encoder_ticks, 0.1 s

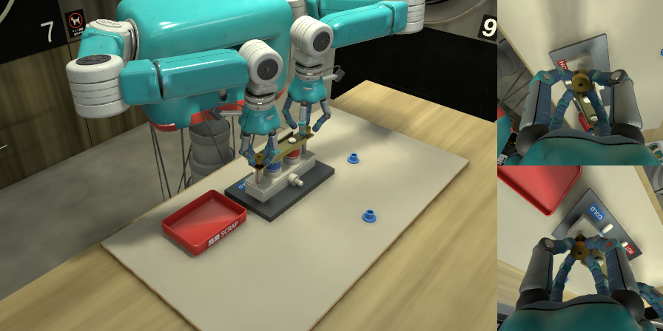R joints 95 44 -73 105 -81 90 158, 423 -94 911, 0 0 -100, -24 97 0, 22, tips 0 -18 123, 18 0 123, 0 17 123, -18 0 122. L joints 98 39 -72 110 -80 90 135, 380 59 918, 0 0 -100, 73 69 0, 34, tips 0 24 123, 24 0 123, 0 -23 123, -24 0 123. Torso joints 338. Base. Camera 1110 -539 1477, -69 42 -58, 52 85 -1
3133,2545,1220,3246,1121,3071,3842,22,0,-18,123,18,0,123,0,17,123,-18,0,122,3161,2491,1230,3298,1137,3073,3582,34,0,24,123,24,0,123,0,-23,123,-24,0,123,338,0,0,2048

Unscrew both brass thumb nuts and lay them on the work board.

3126,2544,1227,3246,1117,3076,3706,7,0,-11,120,8,0,119,0,6,118,-10,0,119,3164,2493,1229,3299,1141,3073,3446,35,0,24,123,24,0,123,0,-23,122,-24,0,123,339,0,0,2048
